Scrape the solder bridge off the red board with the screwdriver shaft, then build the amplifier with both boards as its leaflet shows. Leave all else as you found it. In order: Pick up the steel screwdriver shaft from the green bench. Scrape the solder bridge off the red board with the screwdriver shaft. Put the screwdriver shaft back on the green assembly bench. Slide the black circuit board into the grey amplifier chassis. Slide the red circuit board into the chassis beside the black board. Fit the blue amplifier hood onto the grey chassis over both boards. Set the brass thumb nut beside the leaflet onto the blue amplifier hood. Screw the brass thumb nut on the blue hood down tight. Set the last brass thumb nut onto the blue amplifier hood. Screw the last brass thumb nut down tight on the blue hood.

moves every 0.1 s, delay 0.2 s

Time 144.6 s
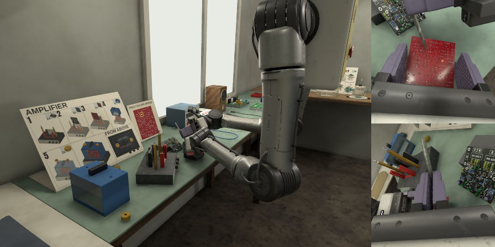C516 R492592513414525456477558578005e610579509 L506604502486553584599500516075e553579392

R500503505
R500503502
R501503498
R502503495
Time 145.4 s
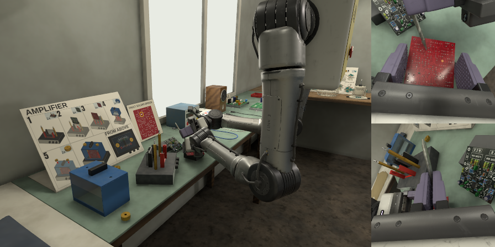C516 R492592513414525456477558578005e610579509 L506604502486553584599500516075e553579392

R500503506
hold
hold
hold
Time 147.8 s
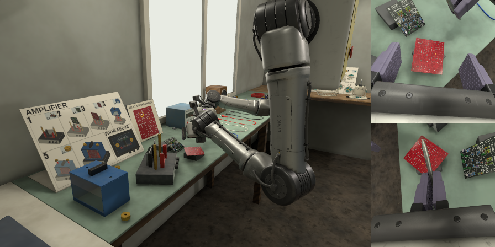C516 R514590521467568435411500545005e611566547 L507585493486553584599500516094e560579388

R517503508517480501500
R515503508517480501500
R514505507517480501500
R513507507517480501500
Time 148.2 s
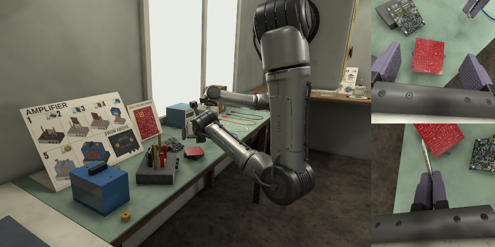C516 R521591525484583447402490515005e610561554 L507586493486553584599500516094e560579388

R511509507517480501500
R509511506516480501500
R506513505517479501500
R505515505517480502500
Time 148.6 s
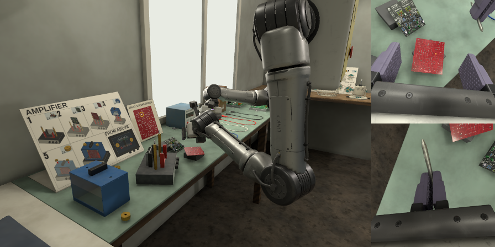C516 R526594527494593464402489486005e608557559 L507586493486553584599500516094e560579388

R504515505517480502500
R504517505516481501500
R503519504513484501500
R502522502510488501500
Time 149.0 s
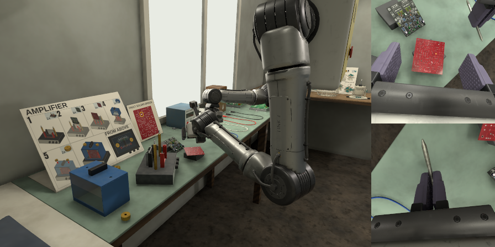C516 R528600529500599488411494454005e606555560 L507586493486553584599500516094e560579388

R501525501
R500525500502498500500
R500518500
R500509500
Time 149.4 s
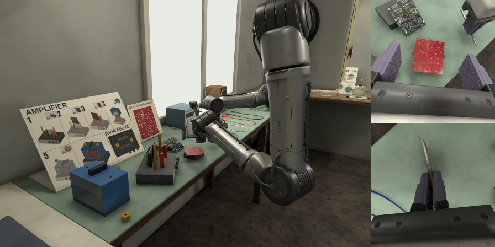C516 R529612530500600500419500442005e605557558 L507586493486553584599500516094e560579388

R500503500
hold
hold
R500500500500500500500
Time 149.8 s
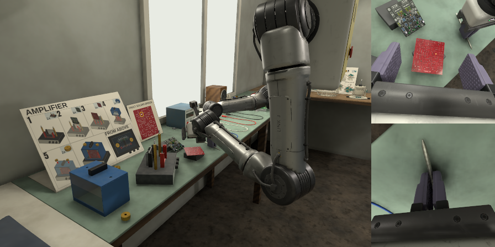C516 R529614530501600499419500441005e605557557 L507586493486553584599500516094e560579388

hold
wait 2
R500500500500500500513 L500501501498503502500
R500498500 L499501503496507505500
R500489500501501501500 L497502507494513510500
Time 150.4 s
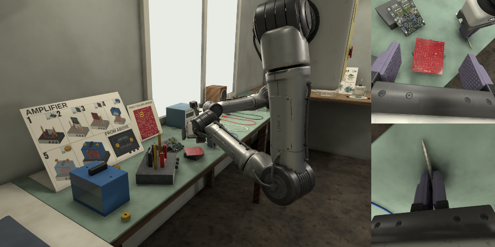C516 R529614530501600499419500441005e605557558 L507586493486553584599500516094e559579388

R499478501500501501500 L496504510491519514500
R498467502496504499500 L495504512489522516500
R496459503492510497521 L494504513488523517500
R494456504487516495500 L494504513488524518500
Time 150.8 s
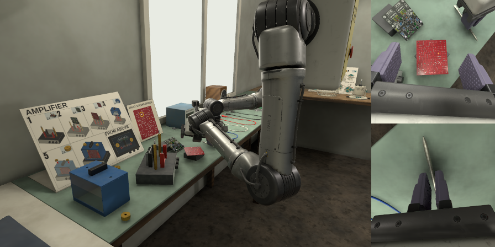C516 R529607530500600499418499442018e605556560 L506587496495560579598518493094e543579389

R493455505483521494500 L495505512488524518500e452491512
R492454506481523494500 L495505511488524517500
R491454506481524493500e494488511 L494505511488524517500
R490454506480524493500e494484515 L494504512489524517500
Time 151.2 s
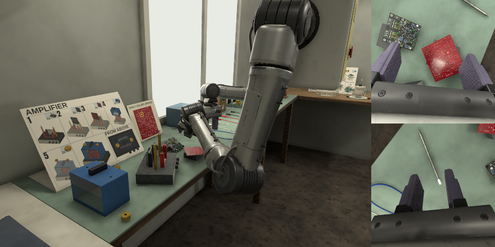C516 R526585532504596474405496470037e603553562 L504589502504575566578539450094e522575395

R490453508480524493500e496486512 L493504512489524517500
R490454507480524493500e498485513 L493504511488524518500
R490453506480524493500e499486512 L493504511488524518500
R489452507481524493500 L493504512488523517500
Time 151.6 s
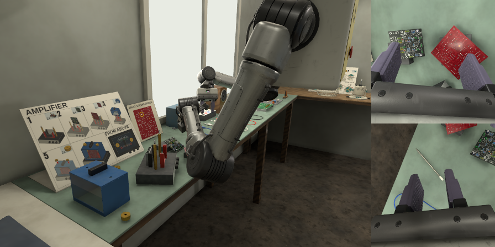C516 R522568535500586449400501502037e601547568 L501591506504585552547545424094e507569404

R489453507481523494500 L493503512488523517500
R489456507481522494500 L493503511488524518500
R491460507483521494500 L492504511488524518500
R493470505487516496500 L492504512488524517500
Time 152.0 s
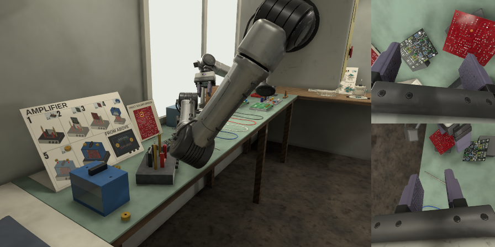C516 R517545539483567427409518537037e601544570 L498593512494594534499534406094e498562415

R495482503492509498500 L492503512489523517500
R498493501496504499500 L492502511489522517500
R499498500 L493502510490520515500
L494501508493515511500
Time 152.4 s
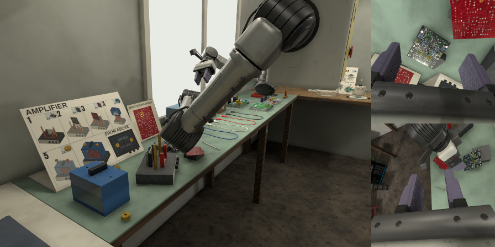C516 R515535540474557422417528549037e601543571 L494594517478595522460512409094e492555426

L496501505495510507500e494491509
Le496494505
R500500499 L500500500500501501500
hold
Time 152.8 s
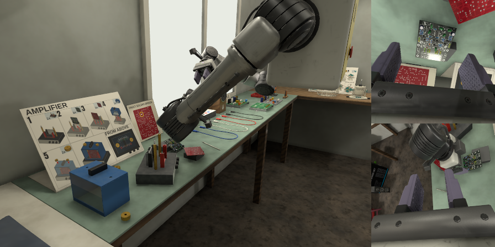C516 R515536540474557422417528549037e601543571 L492595520470594519445500417094e490551431

hold
L493508503
L485517507
L482521508
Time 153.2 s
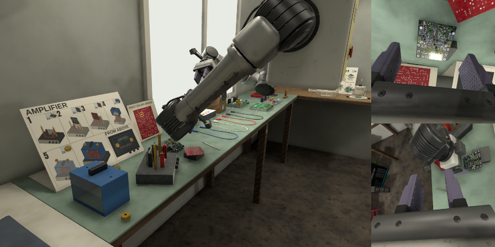C516 R515536540474557422417528549037e601543571 L492595520470593520445500417094e490551431

L484521508
L488519507500501499500
L492515505
L495509503
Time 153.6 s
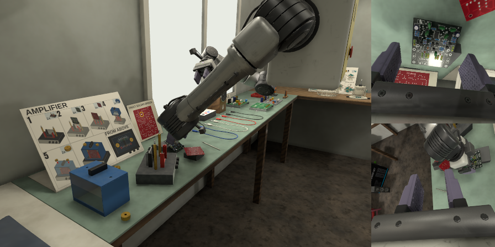C516 R515536540474557422417528549037e601543571 L485604523470594519445500417094e492552434

L497505502
hold
L500501500
L500500500501500501460
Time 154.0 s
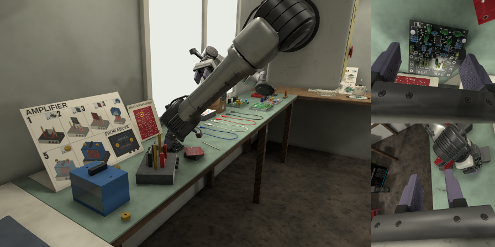C516 R515535540474557422417528549037e601543571 L483608524471594519444500417094e493552435

L500500500500500500460
L500500500500500500460
L500500500500500500460
L500500500500500500460
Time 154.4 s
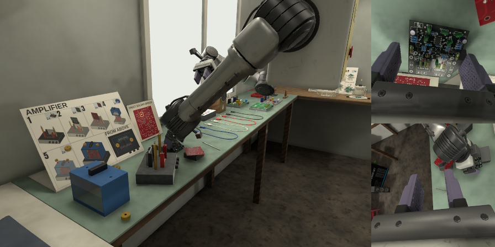C516 R515536540474557422417528549037e601543571 L483608524471594520444500417087e493552435

L500500500500500500460
L500500500500500500490
L500500500500500500490
L500500500500500500490
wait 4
L500490500
R499500499 L500480500
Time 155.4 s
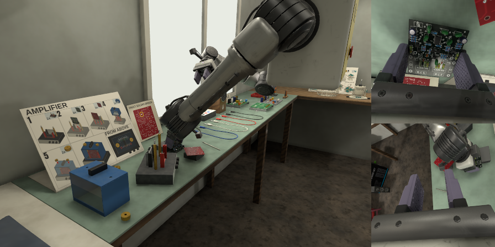C516 R515535540474557422417528549037e601543571 L483608524471594520444500417073e493552435

R497502495 L500475498503497499500e490495493
R493504488 L500475495507494497500e490498486
R488508476 L501478490513489495500e494506475
R483511466 L503482487518485494500e500513466
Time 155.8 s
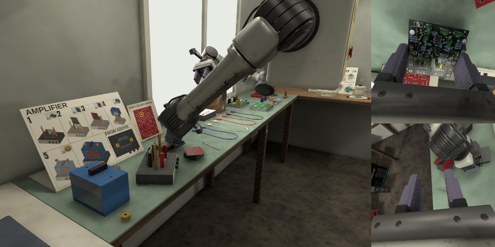C516 R514536539474557422417528549037e600544570 L483600524471593522447504416073e489550431

R480513459 L504484485521483493500e505516462
R478513457 L503484484522482493500e508517462
R477513457 L502484485522482493500
R477513458 L502484485522483493500
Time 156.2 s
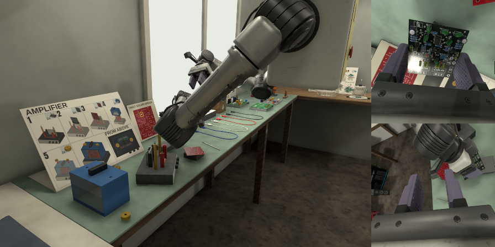C516 R506541524474557422417528549037e591549563 L484592518473587541468532411073e491557416

R479512460 L503484485522482493500
R481511463 L503484484522482493500
R486509473 L502483484522483493500
R492506483 L501483484522483493500e527515474
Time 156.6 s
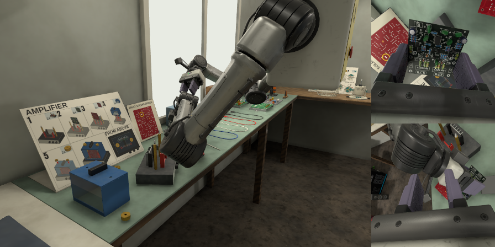C516 R496546506474557422417528548037e581553554 L485584512469574560497562422073e499565402

R496502493 L502483485522482493500e531515477
L502483484521482493500
L502483483521482493500
L502483483522482493500
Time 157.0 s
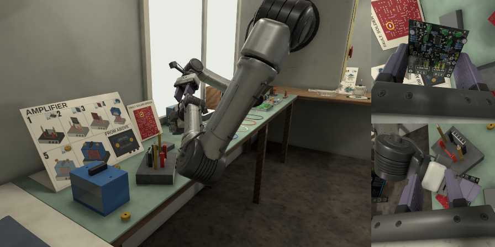C516 R493548499474557422417528549037e579553551 L486576503457554572525584452073e512571391

L501483483522482493500
L501483483522482493500
L501483482522482493500e555509500
L502483482522482493500
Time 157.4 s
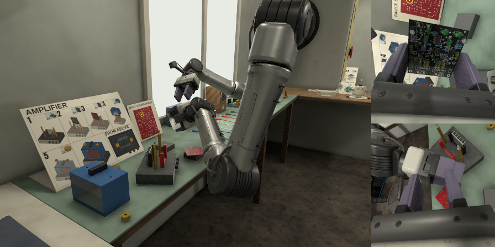C516 R493548499474557422417528549037e579553551 L486569497444538574542590486073e534577387

L501484482521483493500
L501486484519485494500e561500518
L501489488514488496500e553497521
R500500500 L500493492508492497500e536496517
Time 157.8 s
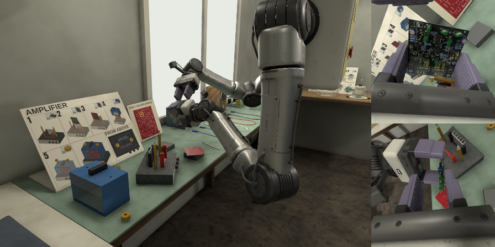C516 R493548499474557422417528549037e579553551 L487561488428521566550581530073e559579391

L499496496504496498500
hold
L500500500
hold
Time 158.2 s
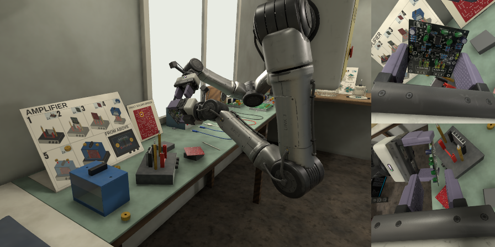C516 R493548499474557422417528549037e579553551 L487559486423518562550577540073e569578396

hold
hold
R498504495
R497508490
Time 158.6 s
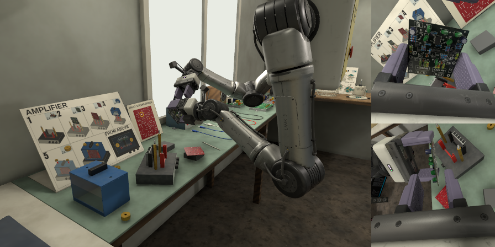C516 R493548499474557422417528549037e579553551 L487559486423518562550577540073e569578396

R496510486
R495510486500501500500
R495509487
R497508490
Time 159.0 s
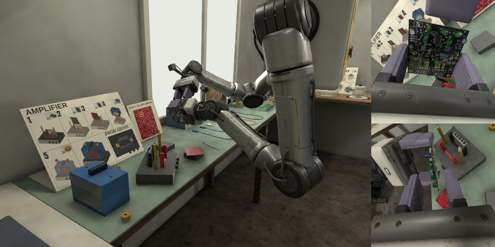C516 R491552494473557422417528549037e578555548 L487559486423518562550577540073e569578396

R498506493
R498503496
R499501498
hold
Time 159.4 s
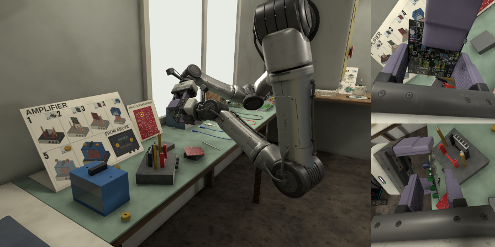C516 R490555491473557422418528549037e577556546 L487559486423518562550577540073e569578396

R500500500500500500464
hold
hold
R500500500
hold
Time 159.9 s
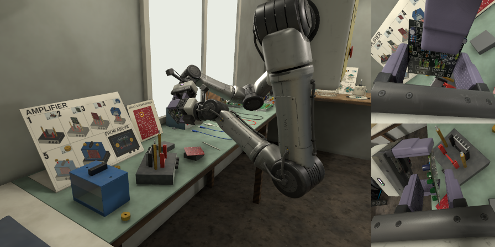C516 R490555491473557422418528549028e577556546 L487559486423518562550577540073e569578396

hold
hold
hold
hold
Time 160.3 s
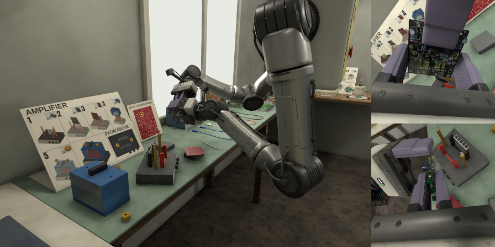C516 R490555491473557422418528549012e577556546 L487559486423518562550577540073e569578396

hold
L500500500500500500521
hold
hold
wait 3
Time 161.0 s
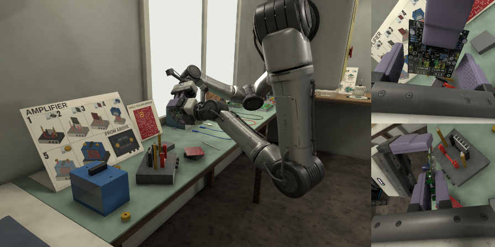C516 R490555491473557422418528549012e577556546 L487559486423518562550577540094e569578396

L505499495
L515497488
L517496478501499499500
L508495470503498496500
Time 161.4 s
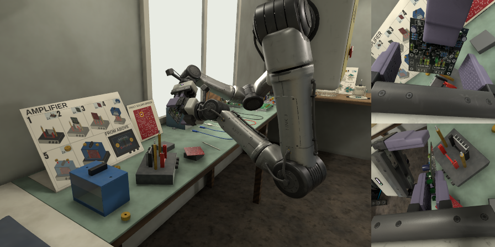C516 R490555491473557422418528549012e577556546 L490559484423518562550577540094e572577393

R498496497504497500500 L492496464504496492500e506496481
R493489494511493500500 L476497459505495489500e493499482
R486487488518490500500 L467497458506494488500e486501486
R480493481523487500500 L465498457506493488500e484502488
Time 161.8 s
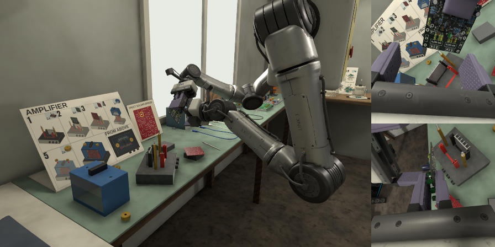C516 R488552489478565428414523546012e573553546 L486557466423524558557567548094e575575385

R477499476525485500500 L466498457505493488500e484502492
R476502474525485500500 L467499456504494488500e481502492
R475502475525485500500 L467498457504494488500e480502495
R474502475526485500500 L467499457505494488500e478502495
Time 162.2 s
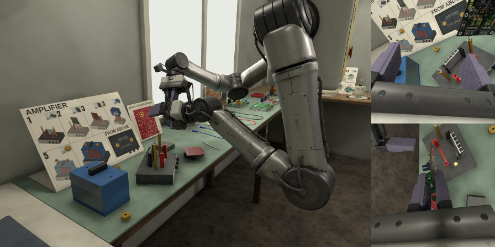C516 R480552480491585449407510534012e552539541 L472557450422533554562554557094e567576380

R475504477526485500500 L467499457505494487500e474501492
R478510480526485500500 L467499456505493487500e472502498
R483518485522487500500 L467499457506493486500e470501497
R491526492515490500500 L468499458507494485500e466499492
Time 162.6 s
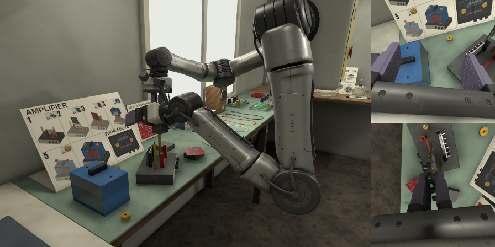C516 R469555470499599485401501514012e534523525 L458556431425544550565537566094e556577377

R496530497508495500500 L468498458509494485500e465499500
R499530500504498500500 L469499459510494485500e465498501
R500524501 L474499467509495486500e469495495
R500517500 L481499475507497490500
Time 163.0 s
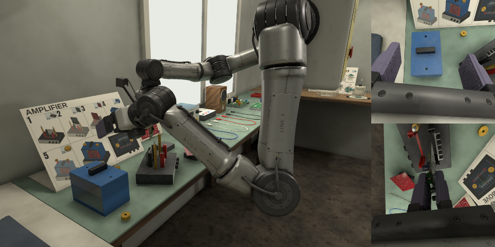C516 R466568468500600501400500504012e532523516 L442555411433555551565509576094e542576376

R500509499 L489500485504498494500
hold
L499500500
hold
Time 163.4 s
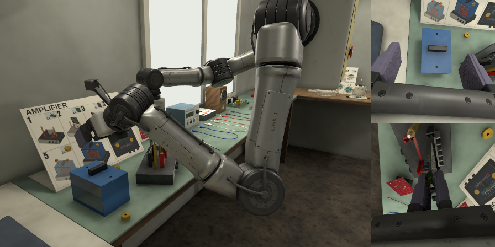C516 R466571468500600500400500504012e532525515 L438555405437557552563500577094e535574374

hold
R500496500
R500490500
R500482500
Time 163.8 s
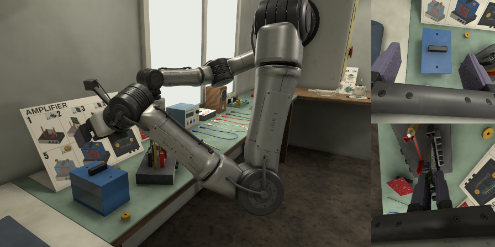C516 R466570468500600500400500505012e532524515 L438555406436557552563500578094e535574374

R500476500
R500477497
R499485494
R499505495
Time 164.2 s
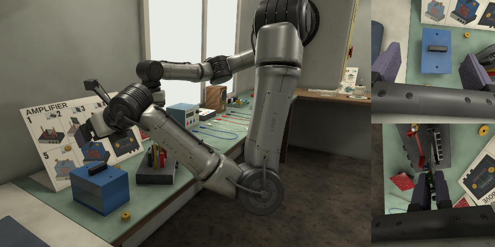C516 R466562468500600500400500505012e531521517 L438555406436557552563500578094e535574374

R500522498
R501528500
R501525500
R500518500
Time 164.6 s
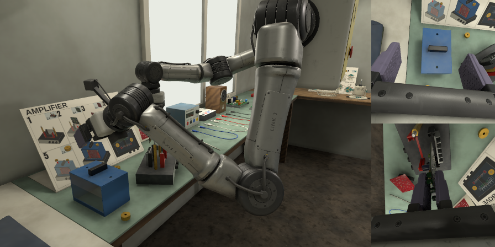C516 R466570467500600500400500505012e532524514 L438555406436557552563500578094e535574374

R499512499
R499509500
R500510500
R501515500e502504499
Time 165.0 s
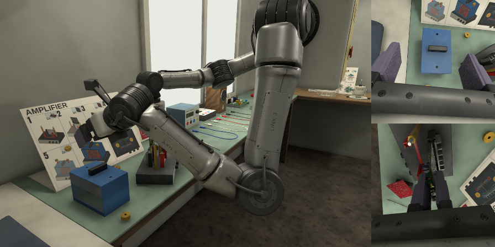C516 R466575466500600500400500505012e533527513 L438555406436557552563500578094e535574374

R500521500e502505497
R500524500e503508494
R500524500e504509493
R500518500e503506495
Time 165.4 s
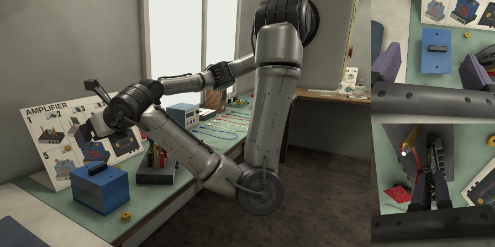C516 R466584466500600500400500505012e534529511 L438555406436557552563500578094e535575374

R500511500e502503497
R500505500
R500503500
hold
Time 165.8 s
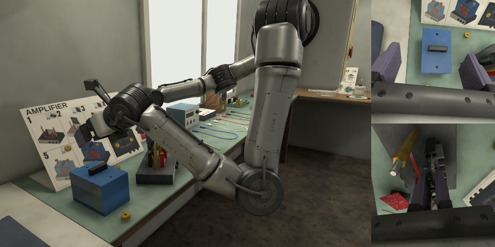C516 R466588466500600500400500504012e534531509 L438555406436557552563500578094e535574374

hold
R500500500500500500500
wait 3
R500500499500500500515 L504502506500501500500
R500498500 L510505514499503500500
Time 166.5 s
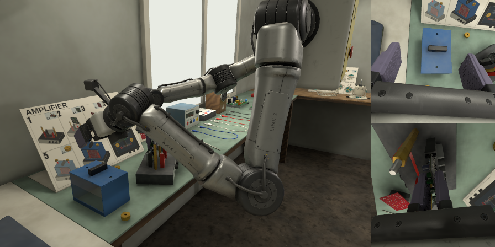C516 R466588466500600500400500504012e534531509 L438555406436557552563500578094e535575374

R500488500 L518509525498506501500
R500475501 L524512535497508501500
R502465505498502500500 L528515541498509501500
R506462511494504499510 L530515543498510501500e523504512
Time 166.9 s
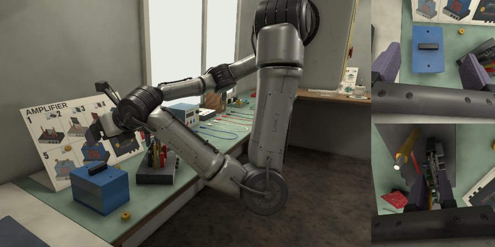C516 R466583466500600500400500504027e534529511 L445559415440558555569503572094e540576377

R515468520487509497500 L531514544499510500500e522503511
R523476529479514496500 L532511544500510500500e521503513
R527481536475517496500 L532507546501510501500e519504516
R528482538474518495500 L532503546502510502500e518503516
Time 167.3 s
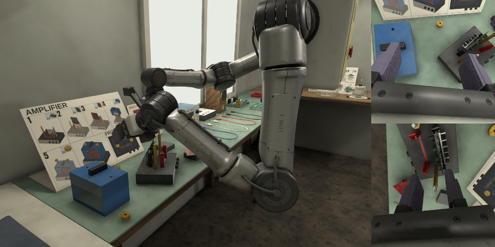C516 R472569474502598481402505517037e539531527 L458564434448558562579505562094e550578383

R527482538474518495500 L532500545502510503500e517502517
R527482537473518495500e546523537 L531499544502510502500e516501517
R527481538473518495500 L532500545503510502500e515501518
R526480539473518495500 L532501546503510501500e516500518
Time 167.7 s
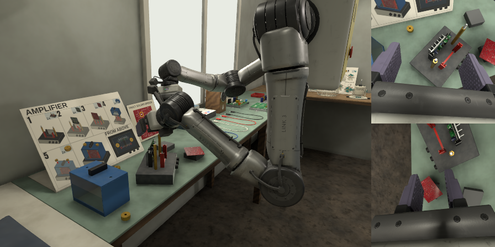C516 R485559492496581441411524539037e558542546 L474565456457555572588506548094e558579390

R526480539473518495500 L531506544502509500500e515499518
R526480538474518495500 L530512541501509499500e514498516
R524481537475517495500 L529520538499509497500e513499514
R522482535476516496500 L527527537497508496500e510498513
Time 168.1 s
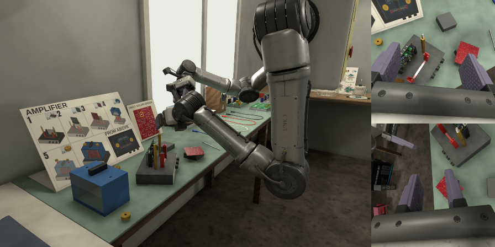C516 R495551507484558420423544547037e579551555 L486568473466553578593506537094e564579398

R516487527482512497500 L526531536495508496500
R510493517488507498500 L526532535495508496500
R504496508494504499500 L524531533495508497500
L522529530495508498500
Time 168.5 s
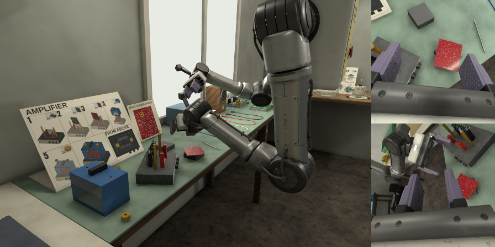C516 R502545519471536411434559546037e593555557 L498580489479559578597502525094e569578404

L517522522496506498500
L511514514497503498500e499500505
L505506506499501499500e498501501
L501502501e499501500
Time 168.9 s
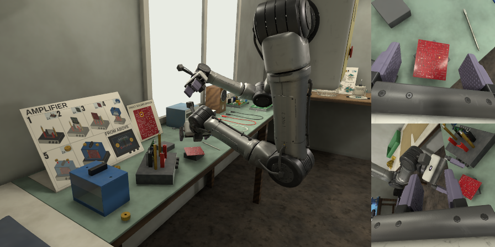C516 R503545519469534411435560546037e594555557 L506590499487564576599500517094e569577409

hold
hold
L499508505
L498517510
